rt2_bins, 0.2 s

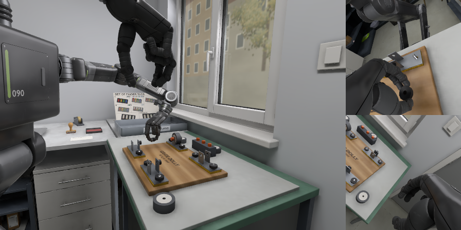R 417 -158 347, 0 0 -100, 82 58 0, 37, tips 15 21 124, 24 72 125, 6 73 125, -10 40 66, -22 39 59. L 377 385 76, -1 0 -100, 72 69 -1, 22, tips 15 -27 124, 24 -63 125, 6 -64 125, -9 -41 58, -21 -40 53. Base. Camera 467 -503 335, 1 99 -15, 100 0 2

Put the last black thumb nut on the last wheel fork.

0 128 128 128 128 128 128 157 128 128 128 128 128 128 128 128 128 128 128 128 128 128 128 105 123 145 128 128 157 236 128 128 128 128 128 128 128 128 128 127 127 127 128 128 128 128 128 128
